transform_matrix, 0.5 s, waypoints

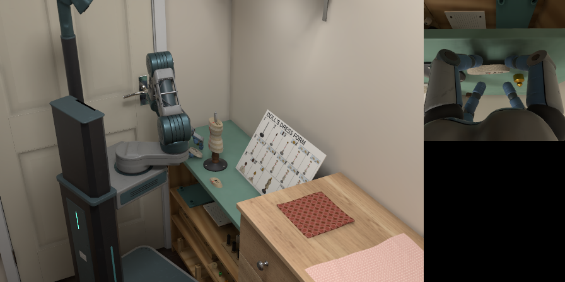R 454 69 31, 47 -18 -86, 82 46 35, 62, tips 0 -42 155, 40 0 155, 0 39 155, -39 0 156. Base. Camera -999 -1467 1300, 62 60 -50, 70 -71 0
matrix: -0.332 0.815 0.475 0.454 0.871 0.458 -0.178 0.069 -0.362 0.354 -0.862 0.031; gripper: 0.062; thumb: 0.000 -0.042 0.155; index: 0.040 0.000 0.155; middle: 0.000 0.039 0.155; ring: -0.039 0.000 0.156
base: 0.000 0.000 0.000

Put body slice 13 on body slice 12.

matrix: -0.363 0.841 0.401 0.451 0.882 0.449 -0.144 0.072 -0.302 0.301 -0.905 0.028; gripper: 0.086; thumb: 0.000 -0.055 0.158; index: 0.052 0.000 0.157; middle: 0.000 0.050 0.157; ring: -0.050 0.000 0.157
